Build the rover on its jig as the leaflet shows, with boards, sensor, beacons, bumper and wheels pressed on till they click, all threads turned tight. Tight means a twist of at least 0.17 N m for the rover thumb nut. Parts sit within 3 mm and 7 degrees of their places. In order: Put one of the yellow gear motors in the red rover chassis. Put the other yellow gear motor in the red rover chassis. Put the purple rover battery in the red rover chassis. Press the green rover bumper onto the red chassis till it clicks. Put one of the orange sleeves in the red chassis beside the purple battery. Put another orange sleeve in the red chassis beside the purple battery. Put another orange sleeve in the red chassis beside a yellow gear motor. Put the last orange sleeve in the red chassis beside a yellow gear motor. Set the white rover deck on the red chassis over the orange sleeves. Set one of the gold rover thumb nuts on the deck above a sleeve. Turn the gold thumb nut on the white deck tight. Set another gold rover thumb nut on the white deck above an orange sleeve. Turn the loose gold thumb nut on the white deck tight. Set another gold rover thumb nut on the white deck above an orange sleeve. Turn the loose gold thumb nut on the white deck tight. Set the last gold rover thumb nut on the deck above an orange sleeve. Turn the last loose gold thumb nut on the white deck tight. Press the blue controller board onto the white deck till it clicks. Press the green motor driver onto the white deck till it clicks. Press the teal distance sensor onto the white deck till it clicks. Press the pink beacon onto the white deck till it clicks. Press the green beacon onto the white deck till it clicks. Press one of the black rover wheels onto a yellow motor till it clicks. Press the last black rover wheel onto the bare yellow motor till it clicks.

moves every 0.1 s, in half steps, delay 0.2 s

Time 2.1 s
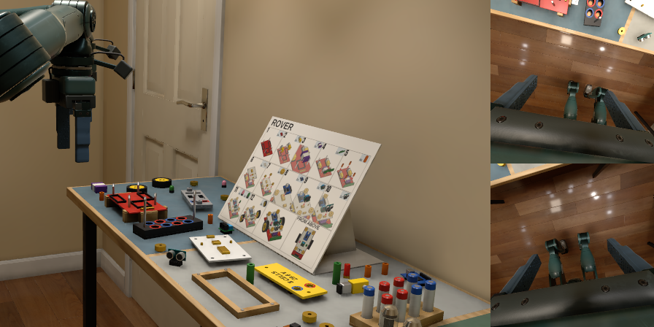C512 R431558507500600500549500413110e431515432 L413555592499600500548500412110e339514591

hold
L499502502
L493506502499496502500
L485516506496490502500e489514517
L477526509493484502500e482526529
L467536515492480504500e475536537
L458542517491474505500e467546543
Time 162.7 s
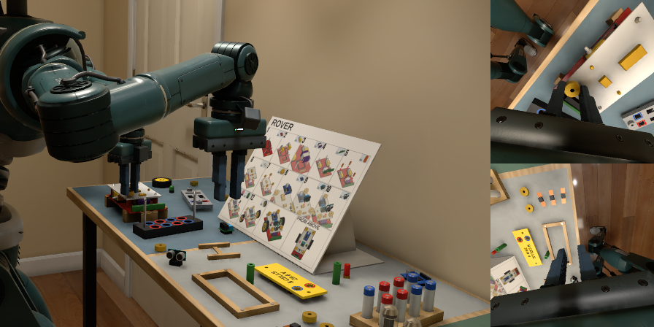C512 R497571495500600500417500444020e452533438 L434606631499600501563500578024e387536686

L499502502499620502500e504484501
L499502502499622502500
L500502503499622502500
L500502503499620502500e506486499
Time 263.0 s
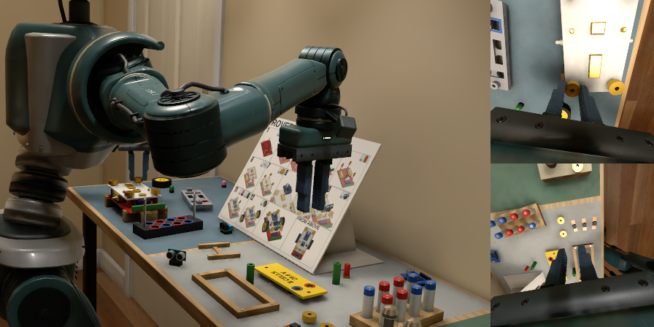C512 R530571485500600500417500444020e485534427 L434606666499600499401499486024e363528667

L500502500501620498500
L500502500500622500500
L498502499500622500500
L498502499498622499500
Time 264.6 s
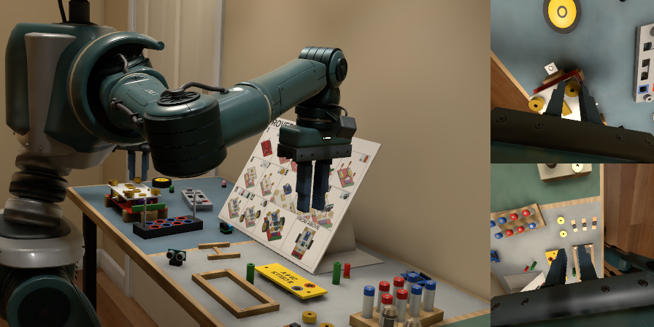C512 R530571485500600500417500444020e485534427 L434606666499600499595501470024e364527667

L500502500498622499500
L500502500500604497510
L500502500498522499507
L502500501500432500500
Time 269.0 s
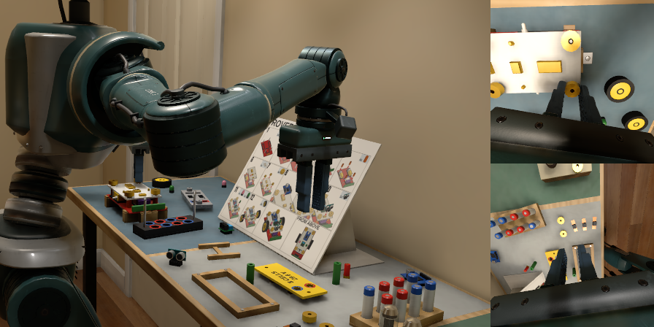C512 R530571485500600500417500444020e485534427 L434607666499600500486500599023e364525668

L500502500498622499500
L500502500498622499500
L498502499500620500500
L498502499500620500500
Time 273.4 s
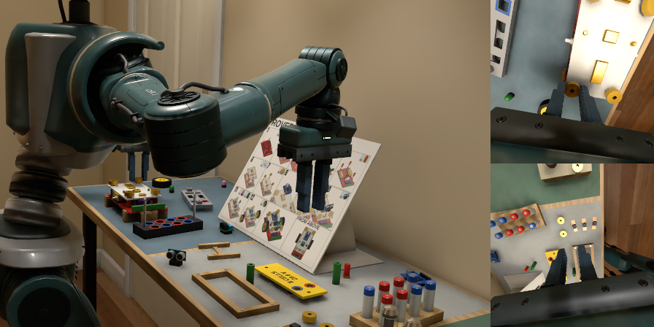C512 R530571485500600500417500444020e485534427 L434607666499600500403499475024e364525668

L500500500500622497500
L500500500500620497500
L500500500501622498500
L500500500500622500500
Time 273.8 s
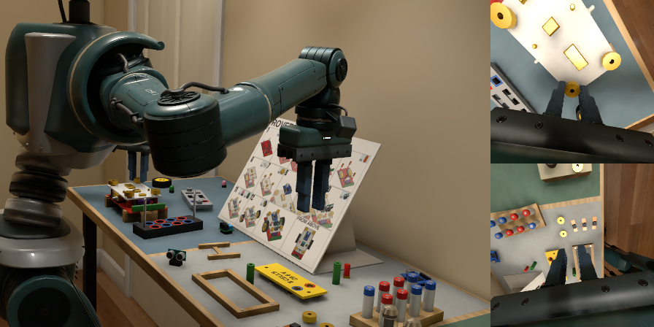C512 R530571485500600500417500444020e485534427 L434607666499600500420500560024e364525668

L500500500500620500500e499506502
L500500500498620499500
L501502498498622499500
L500502500498622499500
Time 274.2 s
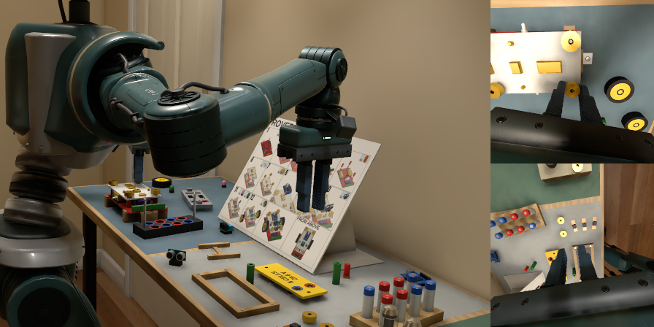C512 R530571485500600500417500444020e485534427 L434607666499600500485500599024e364525668

L500502500498620499500
L500502500500620500500
L500502500501620498500
L500502500501622498500
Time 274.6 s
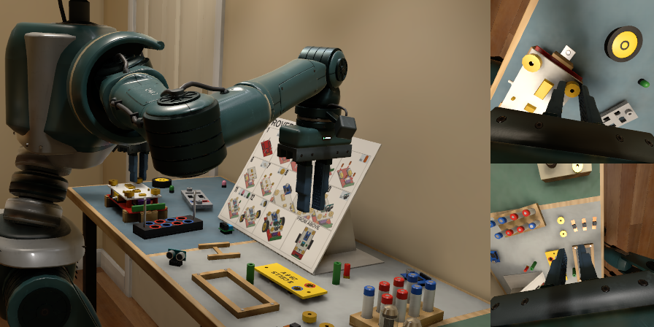C512 R530571485500600500417500444020e485534427 L434607666499600499568501573024e364525668

L500502500500622500500
L500502500498622499500
L500502500498620499500
L500502500500620500500
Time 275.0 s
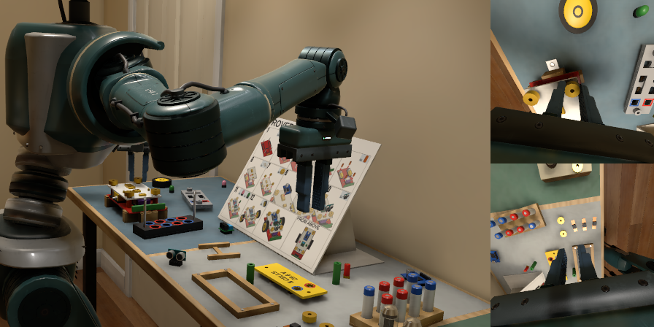C512 R530571485500600500417500444020e485534427 L434607666499600500600501492024e364525668

L500502500501620498500
L500502500500622497500
L500502500498614499500
L500502500500570500500
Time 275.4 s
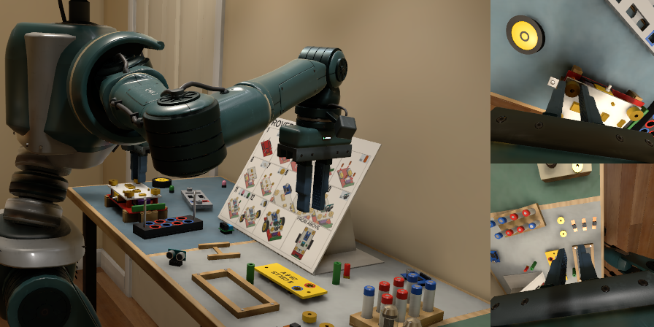C512 R530571485500600500417500444020e485534427 L434607666499600500556500417024e365525668

L500502500500526500500
hold
hold
L500502500500448500510
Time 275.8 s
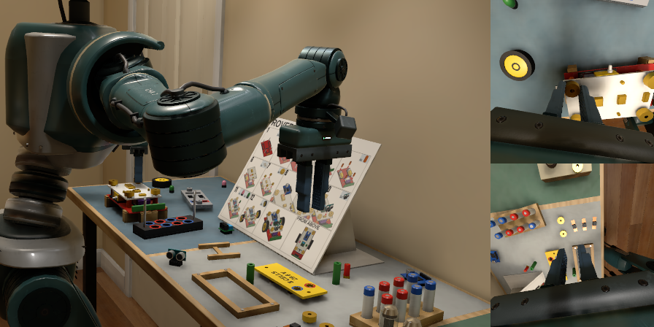C512 R530571485500600500417500444020e485534427 L434607666499600500516500401024e365525668

L500502500500398500507e497506500
L500500500500380500500
L500498500500380500500
L498500499499378502500
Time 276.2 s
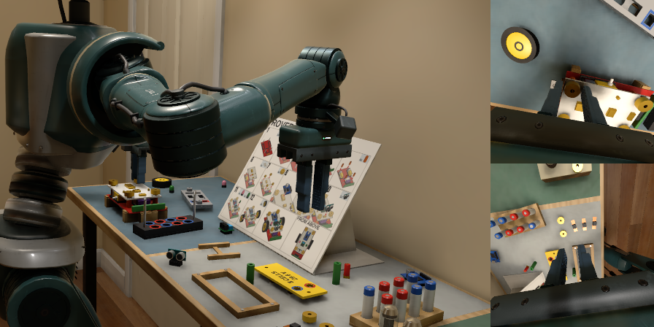C512 R530571485500600500417500444020e485534427 L434607666500600500559500419031e364525668

L500500500499378502500
L500500500500380500500
L500500500500380500500
L500500500500380500500
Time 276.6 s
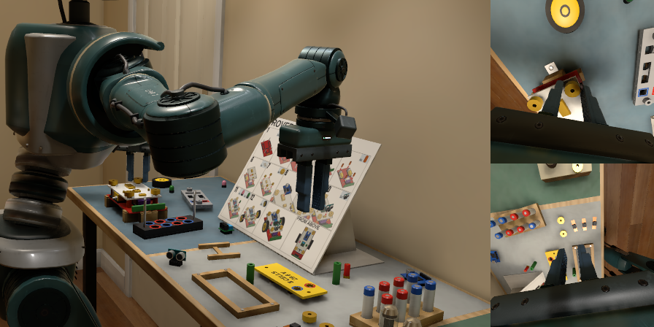C512 R530571485500600500417500444020e485534427 L434607666499600499600501496031e364525668

L500500500500378500500
L500500500500378500500
L500500500500380500500
L500500500500380500500
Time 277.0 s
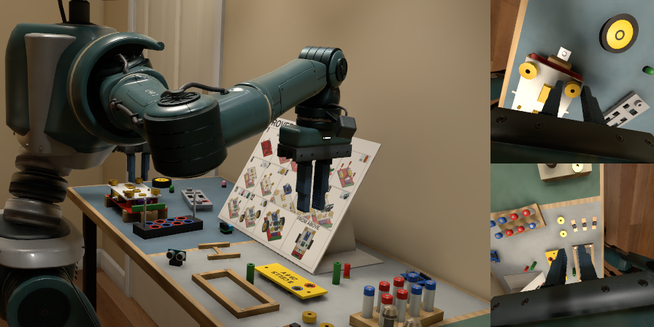C512 R530571485500600500417500444020e485534427 L434607666499600499565501576031e364525668

L500500500500380500500
L500498500499378502500
L500498500499378502500
L503500500500378500500
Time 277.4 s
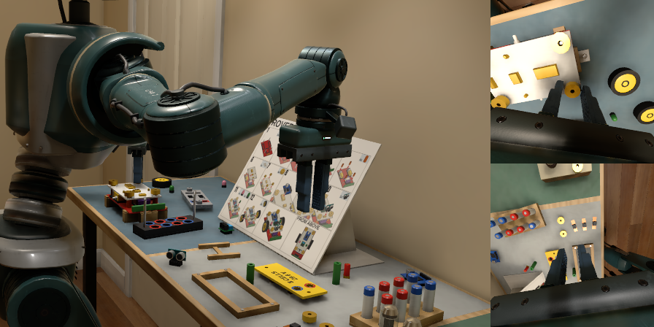C512 R530571485500600500417500444020e485534427 L434607666500600500482500598031e364525668

L501500498500380500500
L500500500500380500500
L499500502499380502500e497506500
L500500500499380502500
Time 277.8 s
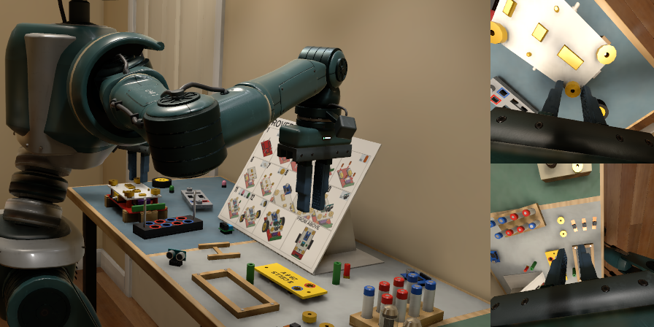C512 R530571485500600500417500444020e485534427 L434607666500600499407500537031e364525668

L502500501500380500500
L500500500499378502500
L500500500499394502483
L500500500500478500500
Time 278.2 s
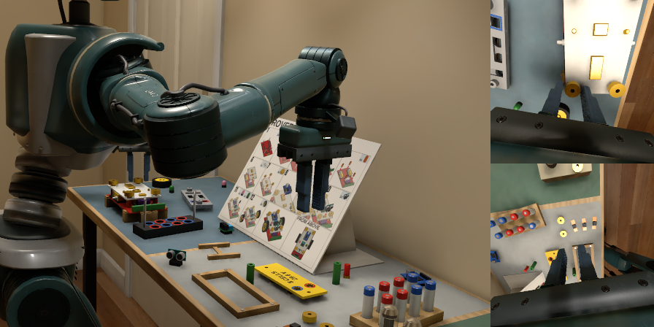C512 R530571485500600500417500444020e485534427 L434607666500600499408500461031e364525667

L500500500500568500500
L500500500501614498500
L500500500501622498500
L500500500501620498500
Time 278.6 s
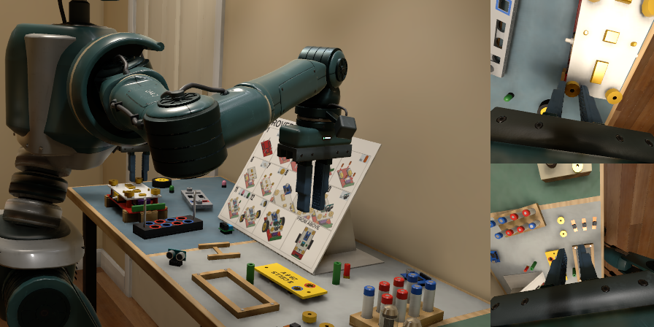C512 R530571485500600500417500444020e485534427 L434607666499600499407499464024e364525668

L500500500501622498500
L500500500501622498500
L500500500500620500500
L498502499498620499500
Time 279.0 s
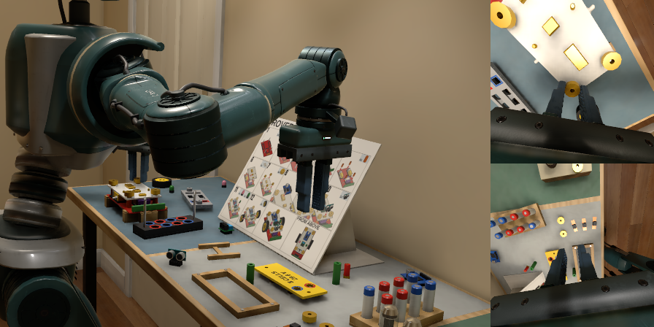C512 R530571485500600500417500444020e485534427 L434607666499600500414500551024e364525668

L498502499498622499500
L498502499498622499500
L500502500498620499500
Re499500502 L500502500500620500500e498506499
